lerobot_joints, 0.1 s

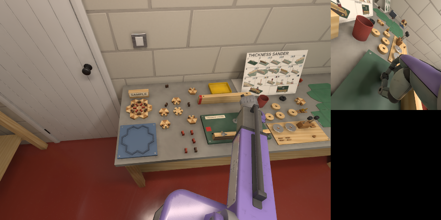R joints 4 78 129 -37 -68 80, 692 -140 31, 0 0 -100, 30 -95 0, 1, tips 18 32 103, 19 62 104, 7 33 75, -8 29 68, -17 30 60. Torso joints 699. Base. Camera 26 196 831, 57 20 -80, 33 -94 0
{"j1.pos": 3.8, "j2.pos": 77.9, "j3.pos": 129.0, "j4.pos": -37.3, "j5.pos": -67.7, "j6.pos": 80.4, "grip.pos": 1, "thumb_x.pos": 18.0, "thumb_y.pos": 32.1, "thumb_z.pos": 103.5, "index_x.pos": 18.7, "index_y.pos": 62.3, "index_z.pos": 104.2, "middle_x.pos": 6.6, "middle_y.pos": 33.0, "middle_z.pos": 74.6, "ring_x.pos": -7.8, "ring_y.pos": 28.7, "ring_z.pos": 67.6, "little_x.pos": -17.1, "little_y.pos": 30.4, "little_z.pos": 59.9, "t1.pos": 699.1, "forward.pos": 0.0, "left.pos": 0.0, "turn_left.pos": 0.0}

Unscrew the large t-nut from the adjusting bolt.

{"j1.pos": 7.1, "j2.pos": 77.0, "j3.pos": 97.7, "j4.pos": -30.3, "j5.pos": -51.9, "j6.pos": 55.5, "grip.pos": 0, "thumb_x.pos": 17.5, "thumb_y.pos": 33.9, "thumb_z.pos": 102.2, "index_x.pos": 18.7, "index_y.pos": 57.3, "index_z.pos": 102.3, "middle_x.pos": 6.6, "middle_y.pos": 32.9, "middle_z.pos": 73.0, "ring_x.pos": -7.9, "ring_y.pos": 28.7, "ring_z.pos": 65.3, "little_x.pos": -16.3, "little_y.pos": 30.5, "little_z.pos": 59.3, "t1.pos": 698.8, "forward.pos": -0.1, "left.pos": 0.0, "turn_left.pos": 0.0}
